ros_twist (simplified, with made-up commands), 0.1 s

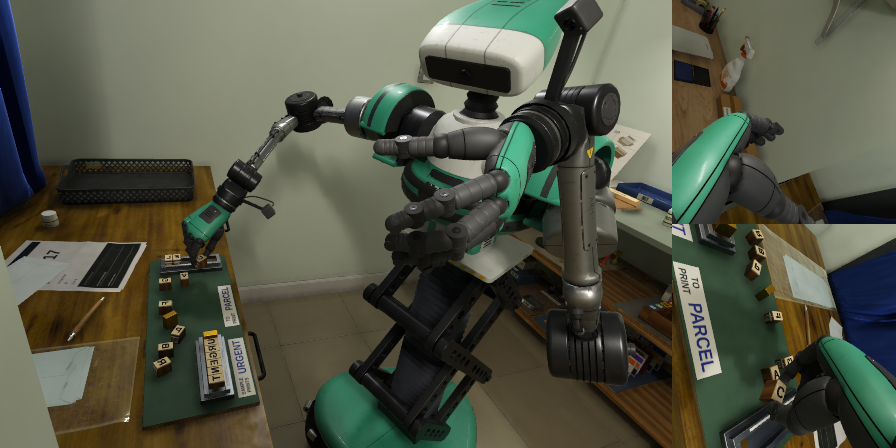R 492 -359 822, 8 -29 -95, 94 33 -2, 10, tips 15 29 124, 15 65 125, 6 43 67, -9 40 59, -21 39 54. L 569 236 1246, 72 -64 -26, -59 -77 25, 96, tips 15 12 123, 21 -106 124, 4 -106 125, -13 -107 122, -28 -104 102. Base. Camera 825 443 1364, -62 -65 -45, -76 64 12

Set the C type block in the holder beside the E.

right_twist: {linear: {x: 0.010, y: -0.072, z: 0.036}, angular: {x: -0.13, y: 0.22, z: 1.09}}
right_gripper: {position: 0.000}
right_thumb: {thumb_x: 0.000, thumb_y: 0.000, thumb_z: 0.000}
right_index: {index_x: 0.000, index_y: 0.000, index_z: 0.000}
right_middle: {middle_x: 0.000, middle_y: 0.000, middle_z: 0.000}
right_ring: {ring_x: 0.001, ring_y: 0.009, ring_z: -0.012}
right_little: {little_x: -0.004, little_y: 0.011, little_z: -0.012}
left_twist: {linear: {x: 0.000, y: 0.000, z: 0.000}, angular: {x: 0.00, y: 0.00, z: 0.00}}
left_gripper: {position: 0.096}
left_thumb: {thumb_x: 0.000, thumb_y: 0.000, thumb_z: 0.000}
left_index: {index_x: 0.000, index_y: 0.000, index_z: 0.000}
left_middle: {middle_x: 0.000, middle_y: 0.000, middle_z: 0.000}
left_ring: {ring_x: 0.000, ring_y: 0.000, ring_z: 0.000}
left_little: {little_x: 0.000, little_y: 0.000, little_z: 0.000}
cmd_vel: {linear: {x: 0.000, y: 0.000}, angular: {z: 0.00}}
